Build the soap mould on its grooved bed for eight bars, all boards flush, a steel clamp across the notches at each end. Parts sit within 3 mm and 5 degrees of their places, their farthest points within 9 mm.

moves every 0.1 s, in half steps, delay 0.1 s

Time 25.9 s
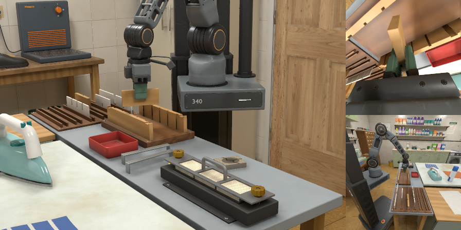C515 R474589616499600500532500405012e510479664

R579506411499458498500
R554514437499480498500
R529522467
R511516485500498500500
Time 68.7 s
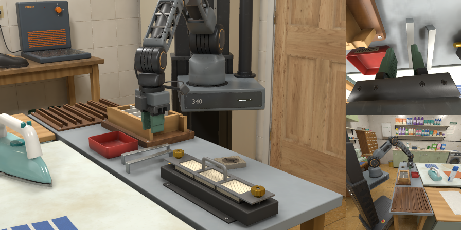C515 R483600563500600500561500421031e508501631

R490536403
R495532436
R497522469
R498510489
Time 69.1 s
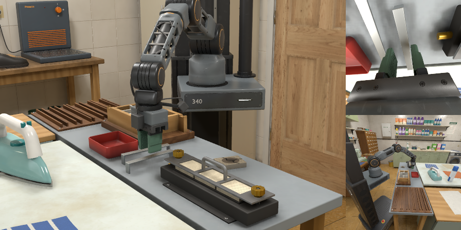C515 R482607546500600500562501421031e507521619

R497502497499500498500
hold
hold
R502512499
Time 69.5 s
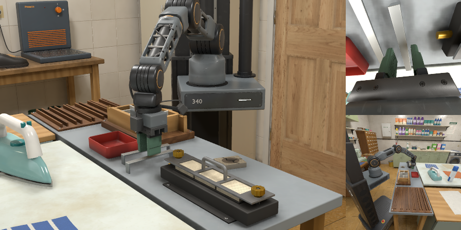C515 R482608545500600500562500421031e506523618

R500522497500500500469
R500522497
R500512500
hold
